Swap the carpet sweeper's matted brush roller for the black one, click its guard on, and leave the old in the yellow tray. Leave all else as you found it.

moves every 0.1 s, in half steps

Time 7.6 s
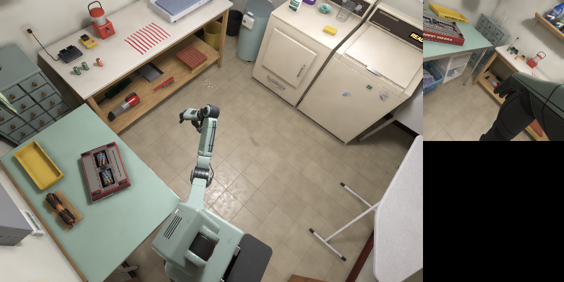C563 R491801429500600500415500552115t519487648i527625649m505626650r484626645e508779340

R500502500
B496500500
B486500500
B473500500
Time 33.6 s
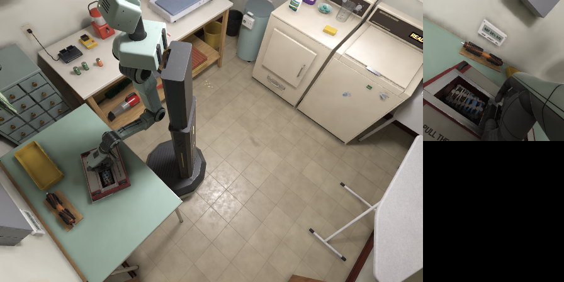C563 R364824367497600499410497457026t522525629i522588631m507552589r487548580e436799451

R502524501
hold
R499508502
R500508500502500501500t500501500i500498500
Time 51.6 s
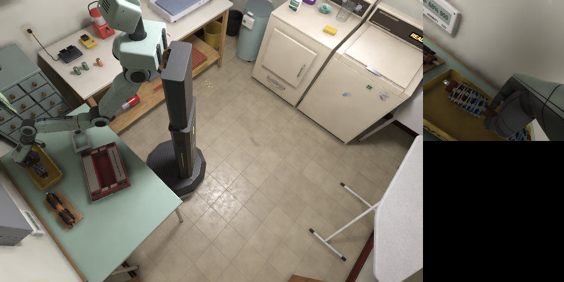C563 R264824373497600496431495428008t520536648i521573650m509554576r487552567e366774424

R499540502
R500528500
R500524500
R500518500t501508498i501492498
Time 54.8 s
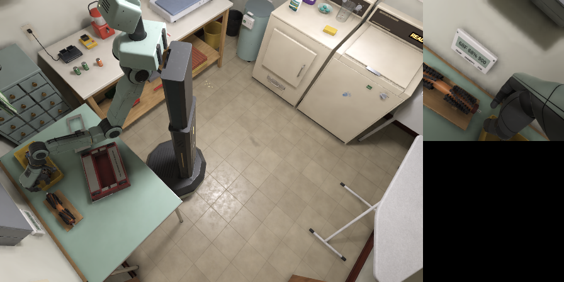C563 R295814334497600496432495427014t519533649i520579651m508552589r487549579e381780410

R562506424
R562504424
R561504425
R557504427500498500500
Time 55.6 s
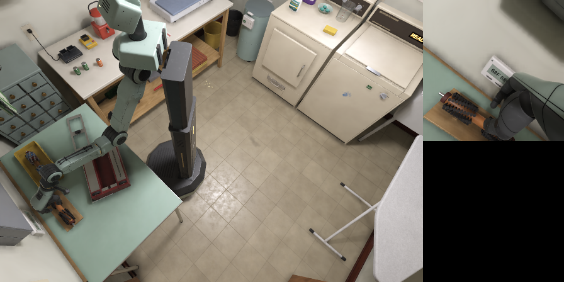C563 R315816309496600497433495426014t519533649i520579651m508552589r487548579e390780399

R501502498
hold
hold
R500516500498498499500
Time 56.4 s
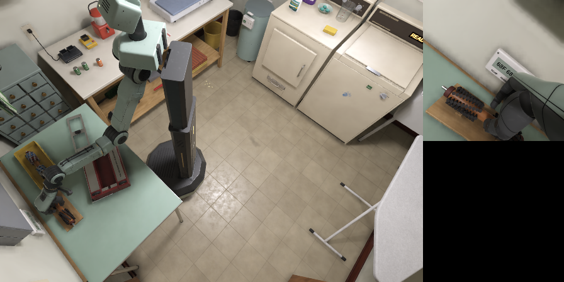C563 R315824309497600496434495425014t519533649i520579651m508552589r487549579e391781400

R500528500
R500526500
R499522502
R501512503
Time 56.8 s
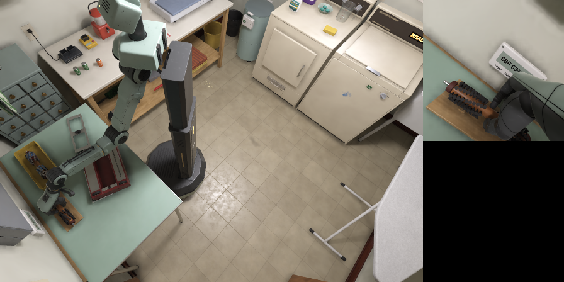C563 R315829309497600496434495425014t519533649i520579651m508552589r487549579e391781400

R502504501
hold
R500502500t500502500i500496500
Rt500505500i501493500
Ri501493500
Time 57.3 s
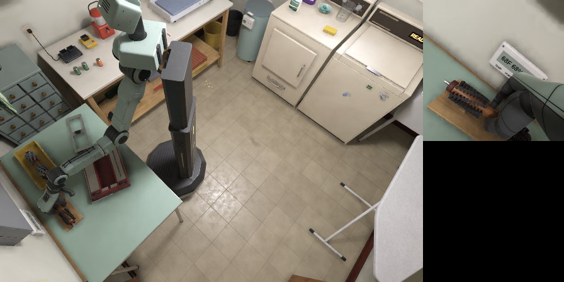C563 R315829309497600496434495425011t520535649i521576651m508552589r487549579e391781400

Rt500504500i500498499
Rt500503499i500494498
Rt501509497i502489496m500500497r500500497
Rt501515495i503483495m500500496r500500496
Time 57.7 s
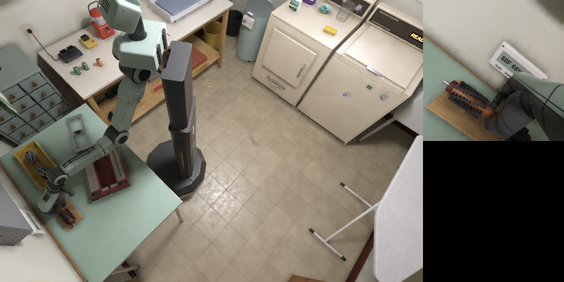C563 R315829309497600496434495425008t520536649i521574650m508552589r487549579e391781400

hold
Rm500500496r500500497
Rm500500496r500500497
Rm500500496r500500497
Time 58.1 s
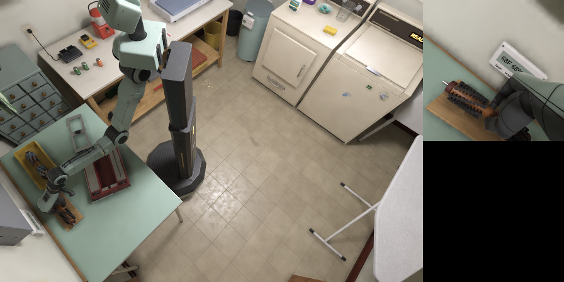C563 R315829309497600496434495425007t520536648i521573650m508553583r487549574e391781400

Rm500500496r500501497
Rm500500496r500501497
R500498500
R500482500m500500497r500501497
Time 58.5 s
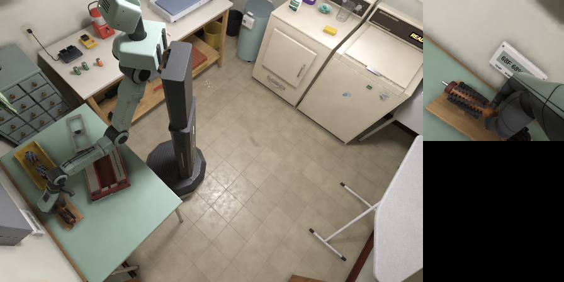C563 R315829309497600496434495425007t519536648i522573650m508553579r487550570e391781400

R500462500
R504438505t502515496m500501498r500501498
R510420514
R527424532500504500500
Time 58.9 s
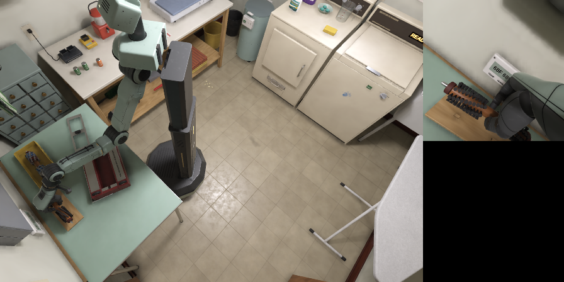C563 R316816311497600496434494425008t519536648i522573650m508554576r487551568e391781400

R544442553500510500500
R558468569501514498500
R565490576501516498500
R568500578501516498500
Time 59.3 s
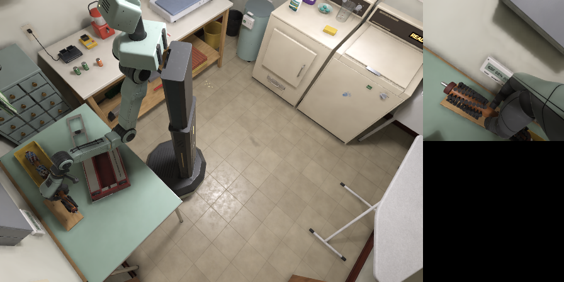C563 R328807324496600495427494432008t519536648i522573650m508554576r487551568e401789409

R567502577501516498500
R565502579503516499500
R567502580503516499500
R567502580502516497500
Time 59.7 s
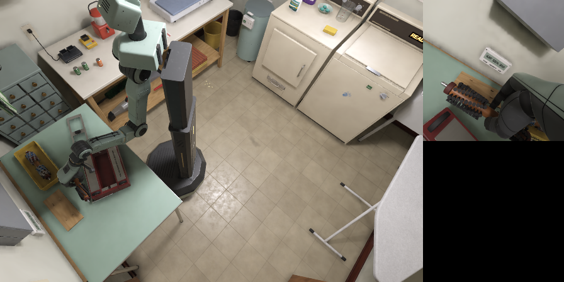C563 R342807342495600496419493442008t519536648i522573650m508554576r487551568e414796423

R565502579502514497500
R567502577501514498500
R565504576501516498500t504515496r500501499
R559512570503514499500
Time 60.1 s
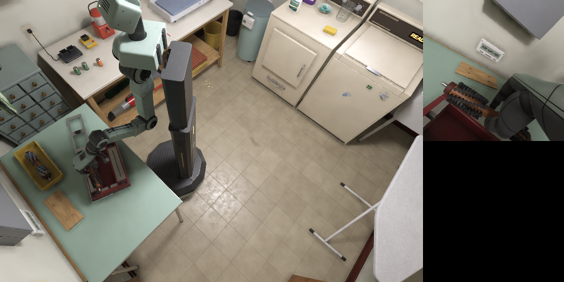C563 R357807359495600496413494452008t519536648i522573650m508554576r487551568e427799437

R550524559503512499500
R529534536
R513536513
R503524502
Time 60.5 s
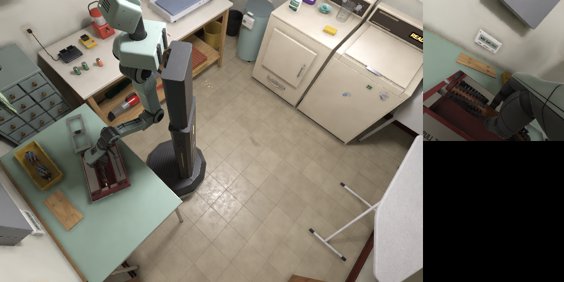C563 R364813367495600497410494456008t521536648i522573650m508554576r487552567e434799448

R500510500501500498500
hold
hold
R499518502
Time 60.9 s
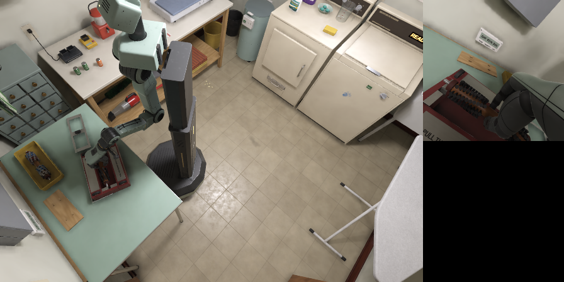C563 R364814367495600497410495456008t521536648i522573650m508554576r487552567e435799449

R499532502500498500500
R499532502t501515496
R500526500
R500522500
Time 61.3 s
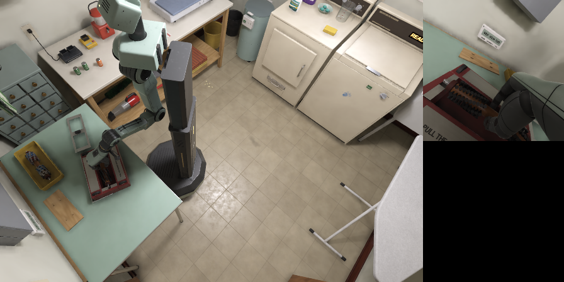C563 R364820367496600497411495456008t520536648i522573650m508554576r487552567e436799451

R500522500
R500520500
R500520500
R500520500
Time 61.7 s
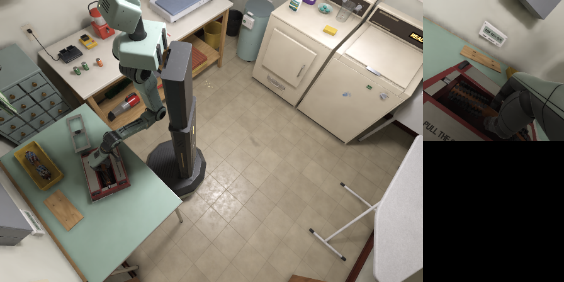C563 R364825367496600497411495456008t520536648i522573650m508554576r487552567e437799453

R502518501
R502510501
hold
hold
R500502500t501511497i501489497
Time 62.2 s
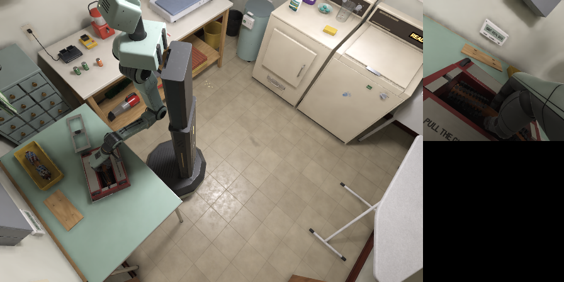C563 R364827367495600497410495456008t520536648i522573650m508554576r487552567e438798454

Rt500504499i500496499
Rt500499500i501500500
Ri501500500
Rt500499500i500501500
Rt500499500
Rt500497500i499503500
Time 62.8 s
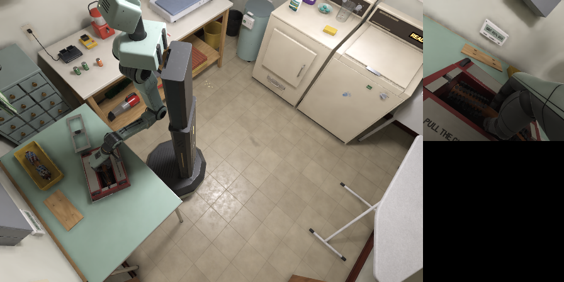C563 R364827367495600497411495456011t520534648i521575651m508554576r487552567e438798454

Rt500496500i499503499
Rt500498500m500500501r500499501
hold
Ri500501500
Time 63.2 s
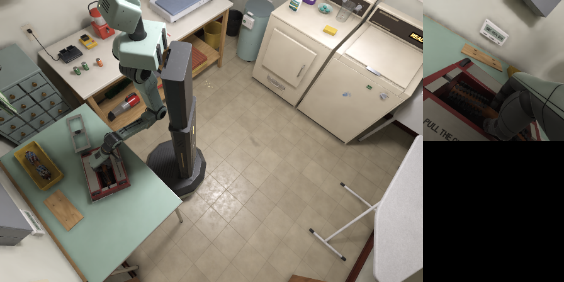C563 R364827367496600497411495456014t520532648i521578650m508554577r487551568e438798453

Rt500498500
hold
hold
hold
